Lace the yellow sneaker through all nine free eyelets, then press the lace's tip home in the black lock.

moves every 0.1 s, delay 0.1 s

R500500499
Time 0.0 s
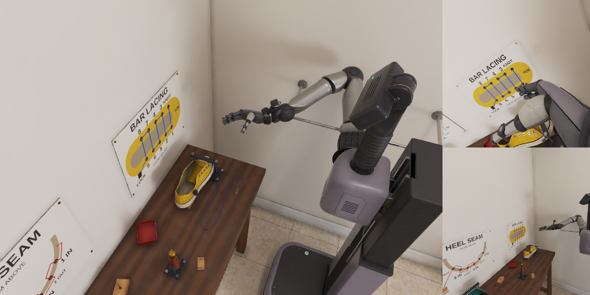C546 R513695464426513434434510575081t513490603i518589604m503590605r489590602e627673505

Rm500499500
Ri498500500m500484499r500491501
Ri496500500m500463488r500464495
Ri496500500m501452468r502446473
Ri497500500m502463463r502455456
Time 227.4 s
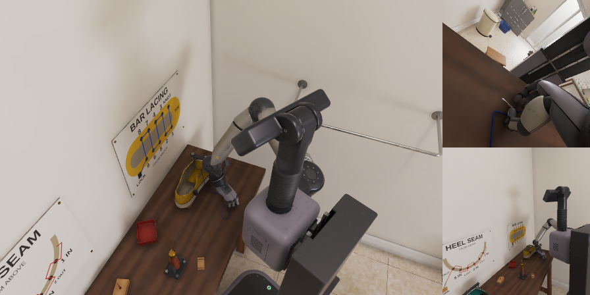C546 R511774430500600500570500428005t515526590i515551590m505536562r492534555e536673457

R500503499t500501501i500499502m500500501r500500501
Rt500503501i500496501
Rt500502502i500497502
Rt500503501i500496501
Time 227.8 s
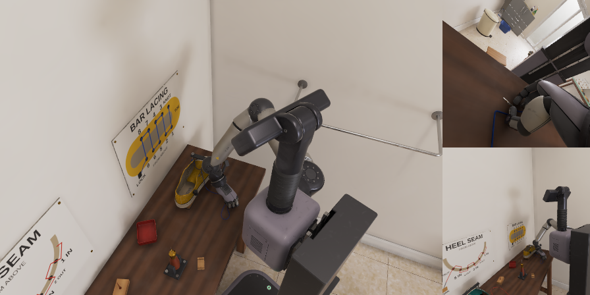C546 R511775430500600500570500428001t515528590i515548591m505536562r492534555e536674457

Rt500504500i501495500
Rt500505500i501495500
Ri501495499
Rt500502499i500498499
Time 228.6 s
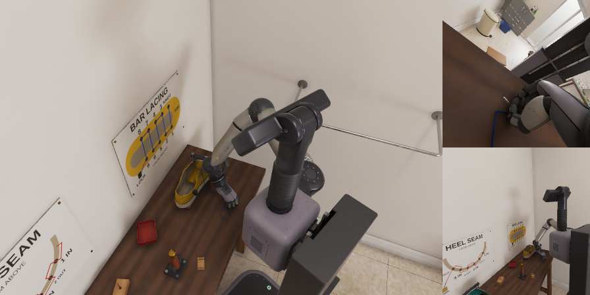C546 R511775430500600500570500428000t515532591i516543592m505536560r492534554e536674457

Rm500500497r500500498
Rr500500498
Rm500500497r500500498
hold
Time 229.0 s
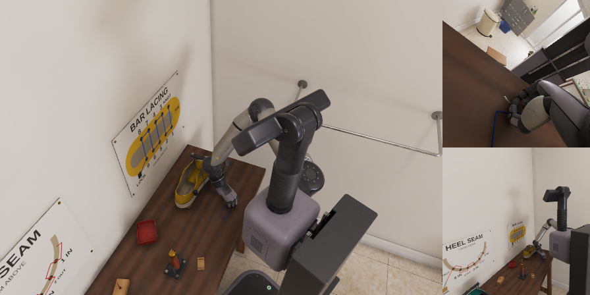C546 R511775430500600500570500428000t515532591i516543592m505536556r492534551e536674457

Rm500500497r500500498
hold
hold
Rm500501498r500501498
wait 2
R499493498
R499485497i503486490r500501499
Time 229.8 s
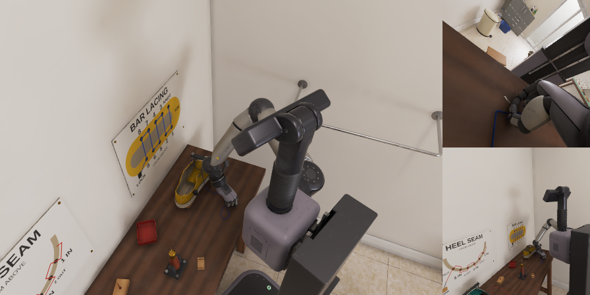C546 R511775430500600500570500428000t515532591i516543592m505537553r492535548e536673457

R498477497500498501500
R497473497500494502500
R493472499501484505500
R489473501501475507500
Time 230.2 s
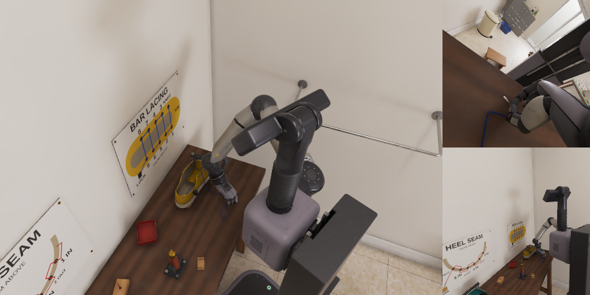C546 R510767429498600500573501431000t515532591i516543592m505537553r492536547e539667456

R487473503502468509500
R486472504502465509500
R485472504502464509500
R484471504503464507500
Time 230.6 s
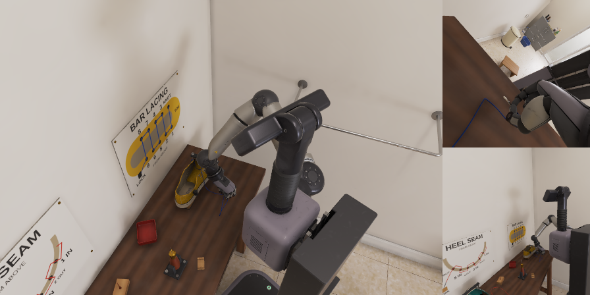C546 R505757430488599499592511463000t515532591i516543592m505537553r492536547e538660453

R483472506504464506500
R481472509505464506500
R478473514506464505500
R475474520507464504500
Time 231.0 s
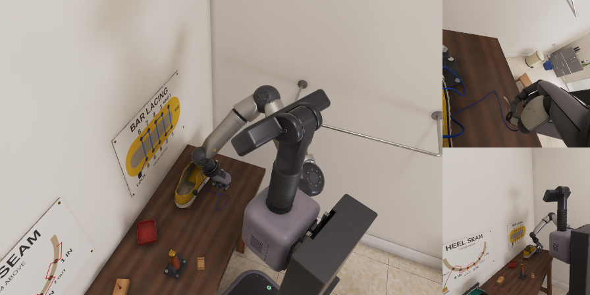C546 R499748433481598497598519507000t515532591i516543592m505537553r492536547e538654449

R472475524508465502500
R470476527508465501500
R471480528507467500500
R472486529506469498500
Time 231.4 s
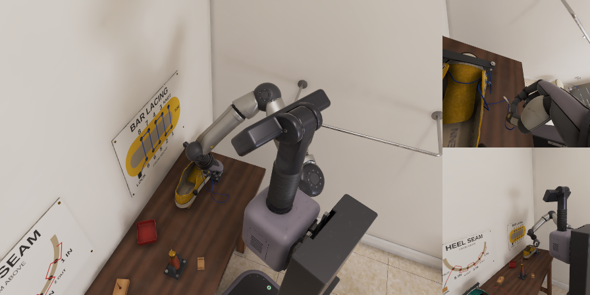C546 R489739442480598497585519549000t515532591i516543592m505537553r492536547e537650446

R475497532505471495500
R477507533504473494500
R482514529503479494500
R488516523502485496500
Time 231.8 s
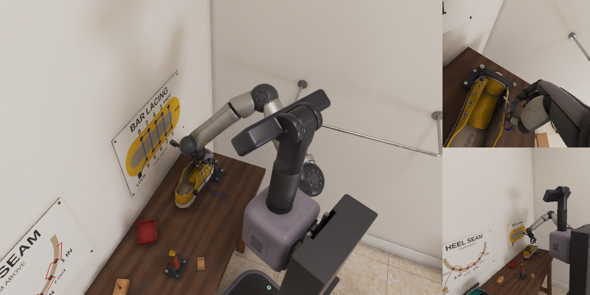C546 R481739453486599496564512576000t515532591i516543592m505537553r492536547e533653447

R495515514501492497500
R499513508501496499500
R501508503
hold
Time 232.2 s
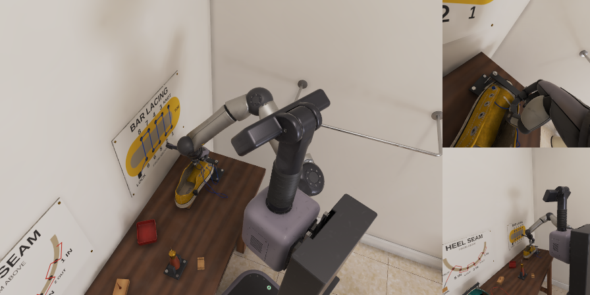C546 R479744459490599496556509582000t515532591i516543592m505537553r492536547e532656447

hold
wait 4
R500500499
R499502498
R499504498500500501500
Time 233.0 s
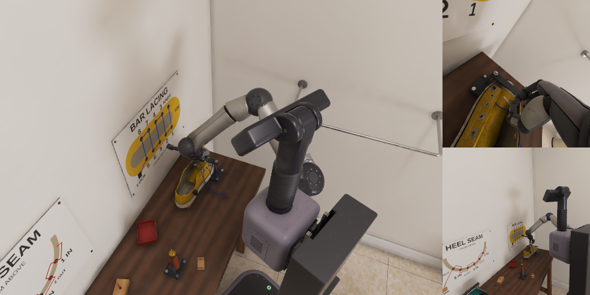C546 R479745459490599496556509582000t515532591i516543592m505537553r492536547e531656448

R499505498
R499506498501500501500
R499506498501500501500
R499506497501501502500
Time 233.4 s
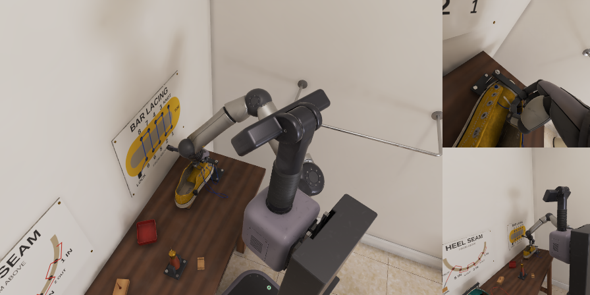C546 R479747458489599496556509582000t515532591i516543592m505537553r492536547e531657448

R499505497
R499505498
R498504499500500501500
R497503500
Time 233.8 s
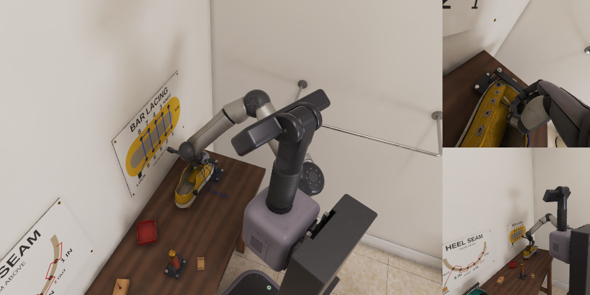C546 R478749458487599497557510582000t515532591i516543592m505537553r492536547e530658448

R496502500501500501500
R496501501
R495500502
R495500503
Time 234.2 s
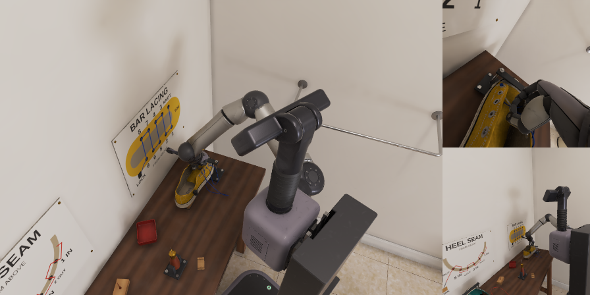C546 R477750458486599498557510582000t515532591i516543592m505537553r492536547e529659448

R495500504
R496500503501500502500
R497500502502500505500
R498501500503500508500e503495499
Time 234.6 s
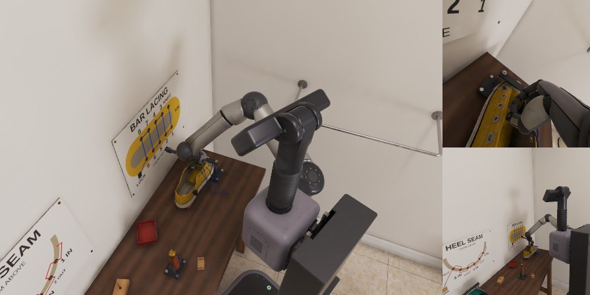C546 R475750460485599498557510582000t515532591i516543592m505537553r492536547e528660448

R499501500504501511500
R499501500505501512500
R499502500505501513500
R498501500505500513500
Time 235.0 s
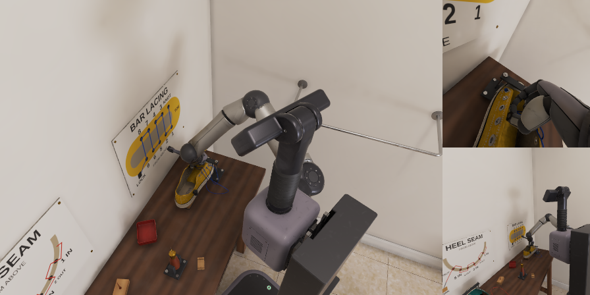C546 R474751461473596503556513582000t515532591i516543592m505537553r492536547e530658447

R498501500505500513500
R498501501505500513500
R498501501505500513500
R498501501505500513500
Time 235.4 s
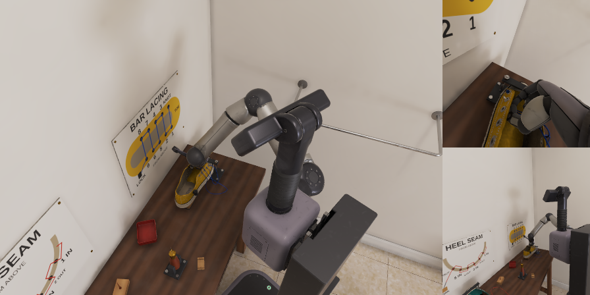C546 R473751461458590509553517583000t515532591i516543592m505537553r492536547e532657448

R498500500505500513500
R498500501505500512500
R499500501504500511500
R499500500503500508500
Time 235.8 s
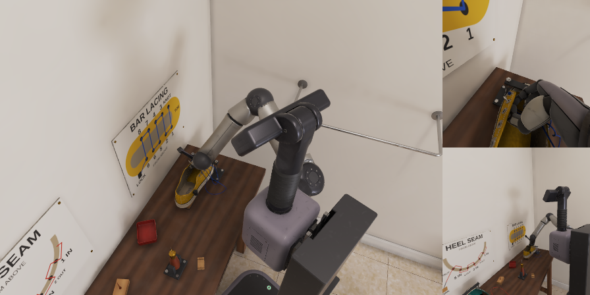C546 R472751462445582514551520584000t515532591i516543592m505537553r492536547e533657449

R499499500502500505500
hold
R500500499
hold
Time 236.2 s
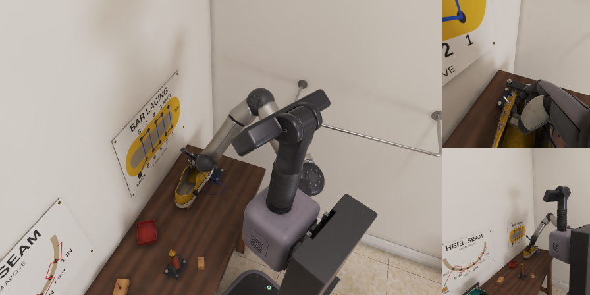C546 R471751462440578516549521584000t515532591i516543592m505537553r492536547e533658449

hold
R500499499499499497500
R500498499497499495500
R500497499496498493500
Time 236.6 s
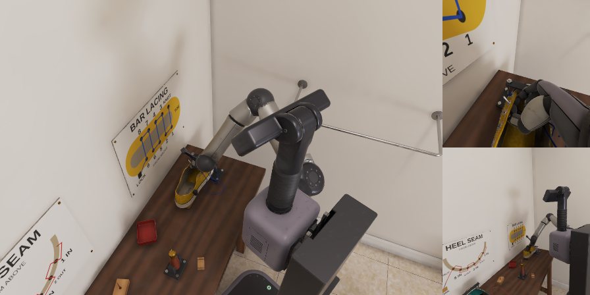C546 R472751462441579515549521585000t515532591i516543592m505537553r492536547e533657449

R501498499496498492500
R501498499496498492500
R500498498495498492500
R500498498495498492500
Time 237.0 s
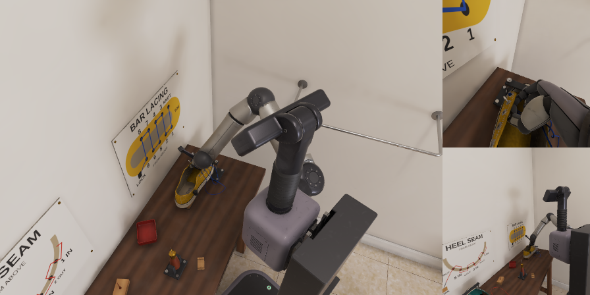C546 R472751462448585509549521585000t515532591i516543592m505537553r492536547e534656449

R500498499496498493500
hold
Rt501512493i502489492
Rt501504498i501496498
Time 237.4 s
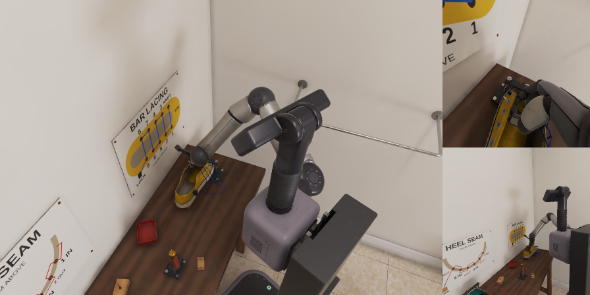C546 R472751462455589504549521585000t515532591i516543592m505537553r492536547e534656449

Rt500499500i500501500
Rt500498500i500502500
Rt500496500i500504500
Rt500493500i499508500m500500502r500499501
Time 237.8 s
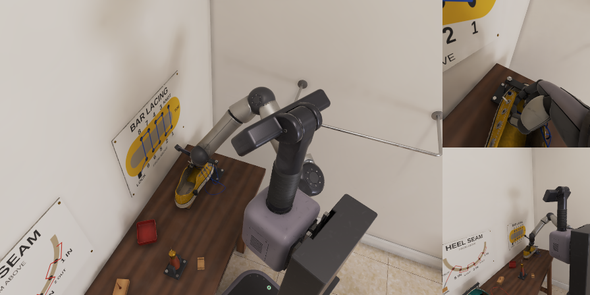C546 R472751462455589504549521585000t515531591i516544592m505537553r492536547e534656449

Rt500496500i499508500m500499505r500499504
Rm500500505r500498506
Rm500500505r500499506
Ri499501500m500500505r500499505
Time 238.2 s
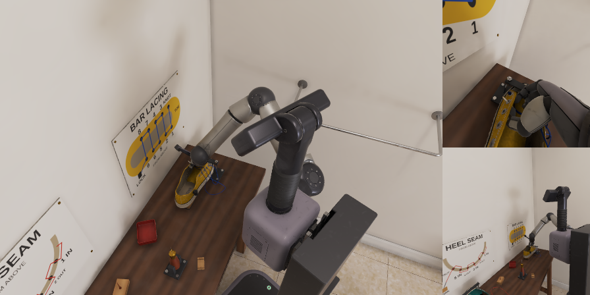C546 R472751462455589504549521585005t515527591i516552592m505537557r492534551e534656449

Rr500500503
Rm500500503
hold
hold
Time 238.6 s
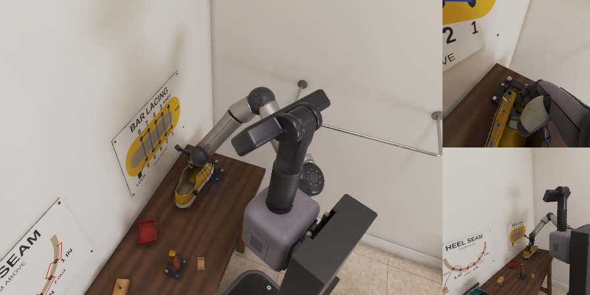C546 R472751462455589504549521585005t515526591i515552592m506537562r492534555e534656449

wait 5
R500499498t500499500i500501500
R500499498500500499500
R502497497499500497500
R504494497498501494500
R505491496497501491500
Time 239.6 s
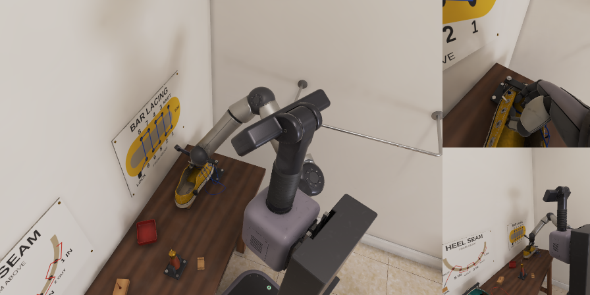C546 R473750461458590504550520584007t515526591i515553592m506537562r492534555e534656448

R506489496497502488500
R505487497497502484500
R503486498496503481500t500501499i500499499
R495487500495503480500i500499500
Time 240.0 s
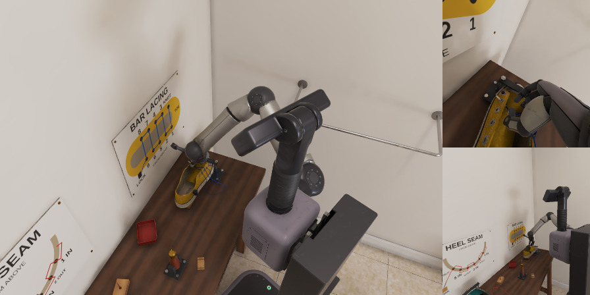C546 R475746460474597501555514582007t515526591i515553592m506537562r492534555e532654447

R489491502495503482500
R486495502496502487500
R487497502497501491500
hold
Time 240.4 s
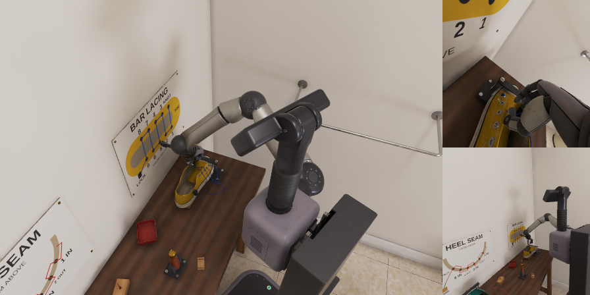C546 R472744461492600496560508580006t515526590i515553592m506537562r492534555e525658444

R496499500500500498500
hold
hold
hold
hold
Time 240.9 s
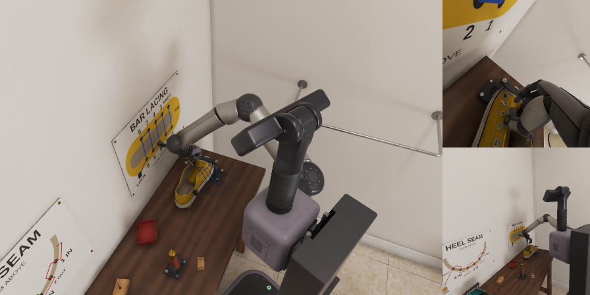C546 R471744462494600496560507580006t515526590i515553592m506537562r492534555e524659444

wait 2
R498501502504502502500
R496504504509503505500
R496508505510503506500
R496511504509502505500
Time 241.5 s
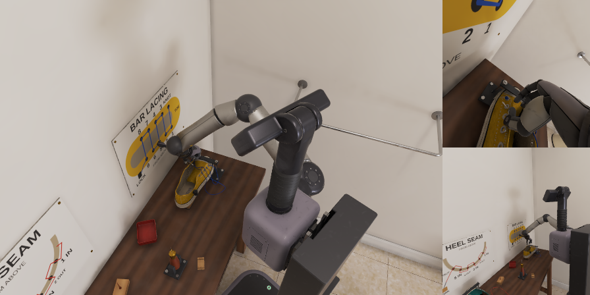C546 R470745463489599503561504579006t515526590i515553592m506537562r492534555e522659443

R498512503505502503500
R498511501
R499507500
hold
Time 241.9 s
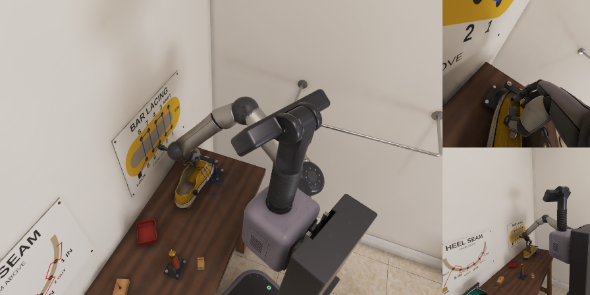C546 R469749464487599508563502578006t515526590i515553592m506537562r492534555e520661442

hold
Rt500503500i501495500
hold
Rt500503500i501495500
Rt499503500i500495500
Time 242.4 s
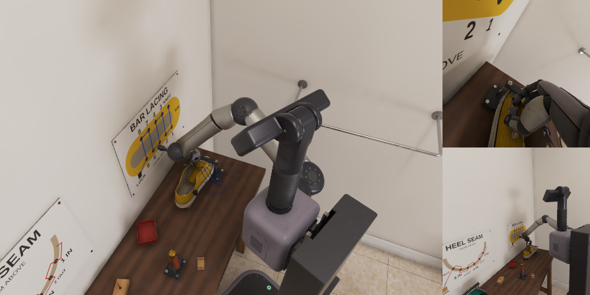C546 R469750464487599508563502578001t515529590i516549592m506537562r492534555e520662442

Ri500495499
Rt499503500i500495499
Rt500503500
Rt500504500
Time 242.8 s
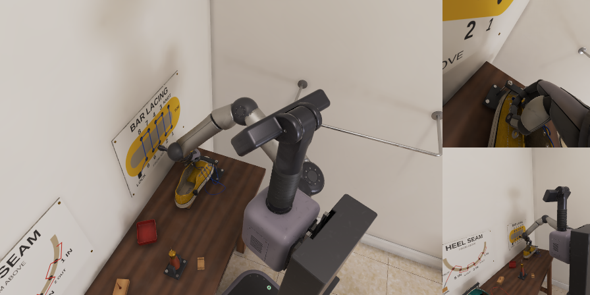C546 R469750464487599508563502578000t514531590i516543592m506537562r492534555e520662442

Rt501503498i501496498
Rt502512492i503488491m500500498r500500498
Rt504519485i505481483m500500497
Rt504522483i505479480r500500497
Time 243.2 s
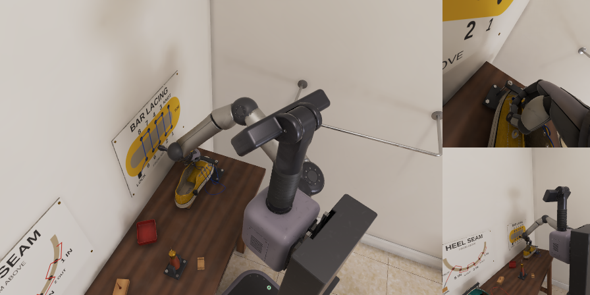C546 R469750464487599508563502578000t514533590i516543592m506537561r492534554e520662442

Rm500500497
Rt504522483r500500498
Rm500500497r500500498
Rr500500498
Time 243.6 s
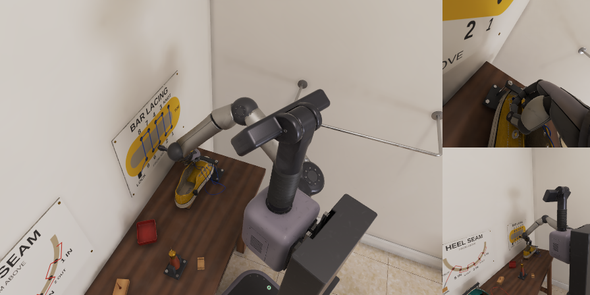C546 R469750464487599508563502578000t515533590i516543592m506537557r492534551e520662442

hold
Rm500500498r500500498
hold
hold
Rm500500498r500501498
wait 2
R499498500502500502500
R497497501503499504500m500501499r500501499
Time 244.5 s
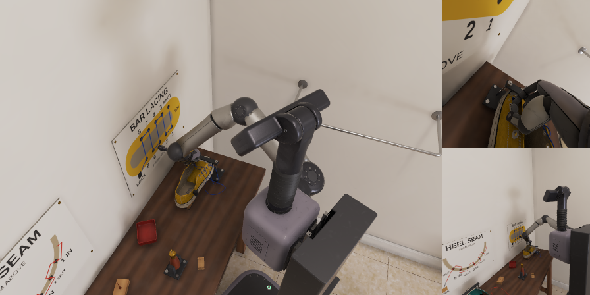C546 R469750464487599508563502578000t515533590i516543592m506537553r492535547e520661442

R495496502504499506500
R493495503505499508500
R493494503506498509500
R494493502507497511500
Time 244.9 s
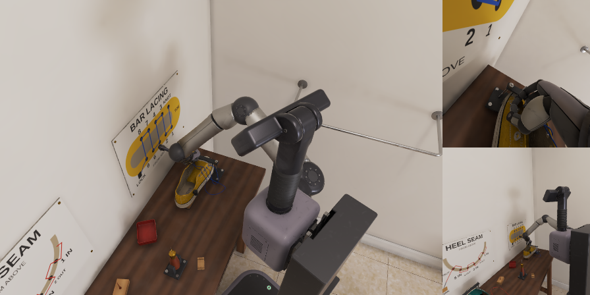C546 R467749465479597513562503579000t515533590i516543592m506538552r492536546e521660442

R495491501510496517500
R496489500514495523500
R498478496519496527500
R499466491522498528500
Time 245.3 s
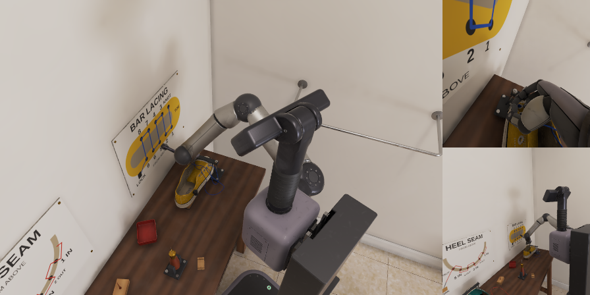C546 R465745467458588524557505582000t515534590i516543592m506538552r492536546e523654440

R500454488524501528500
R501447487524502528500i506478479
R502441486521501527500
R503438485519499526500
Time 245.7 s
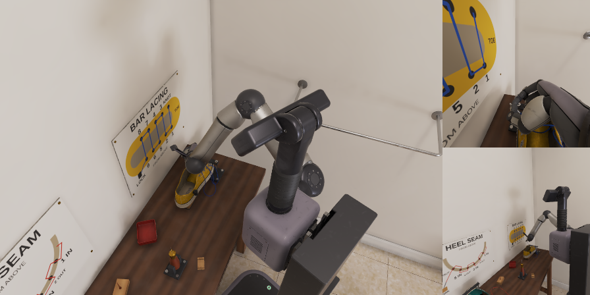C546 R464729464433559545556500583000t515534590i516543592m506538552r492536546e524645433

R504435485516497523500
R504435485514497520500
R503434486513497518500
R502434487512497516500
